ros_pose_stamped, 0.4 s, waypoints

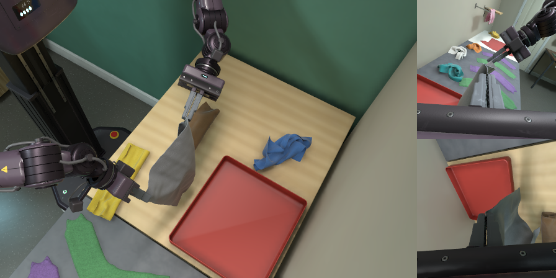R 531 -187 1090, 52 24 -82, -85 18 -49, 2. L 518 29 1162, 19 -96 -19, -94 -24 25, 2. Base. Camera 817 -382 1957, -24 42 -88, 85 53 2
right_pose: {position: {x: 0.5309, y: -0.1871, z: 1.0896}, orientation: {x: -0.633, y: 0.713, z: -0.087, w: 0.290}}
right_gripper: {position: 0.0019}
left_pose: {position: {x: 0.5179, y: 0.0292, z: 1.1621}, orientation: {x: 0.655, y: -0.410, z: 0.435, w: 0.462}}
left_gripper: {position: 0.0022}
base: {forward: 0.0000, left: 0.0000, turn_left: 0.000}

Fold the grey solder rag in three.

right_pose: {position: {x: 0.5289, y: -0.2082, z: 1.0984}, orientation: {x: -0.657, y: 0.695, z: -0.160, w: 0.246}}
right_gripper: {position: 0.0000}
left_pose: {position: {x: 0.5277, y: 0.0202, z: 1.1335}, orientation: {x: 0.597, y: -0.492, z: 0.442, w: 0.454}}
left_gripper: {position: 0.0000}
base: {forward: -0.0001, left: -0.0002, turn_left: 0.000}
